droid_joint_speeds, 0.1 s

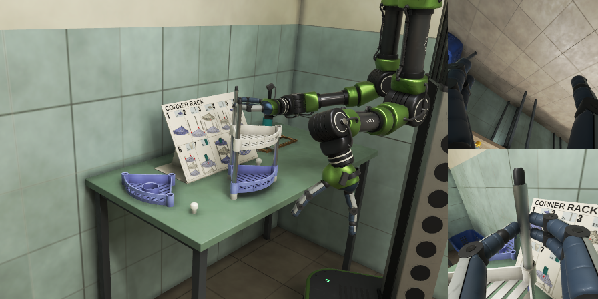R joints -17 -10 91 104 -38 -17, 569 -13 290, 97 23 2, 23 -97 0, 9, tips 0 -12 144, 12 15 146, -12 15 146. L joints 50 -15 110 -27 -105 -44, 245 489 147, 22 24 -94, -97 -8 -25, 126, tips 0 75 145, 12 -74 147, -12 -74 147. Torso joints 734. Base. Camera 314 1475 660, 18 -92 -34, -98 -21 5

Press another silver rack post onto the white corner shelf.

[0.00, 0.02, -0.09, 0.09, -0.02, -0.11, 1.00, 0.000, 0.000, 0.000, 0.000, 0.000, 0.000, 0.000, 0.000, 0.000, 0.00, 0.00, 0.00, 0.00, 0.00, 0.00, 0.00, 0.000, 0.000, 0.000, 0.000, 0.000, 0.000, 0.000, 0.000, 0.000, 0.000, 0.000, 0.000, 0.00]
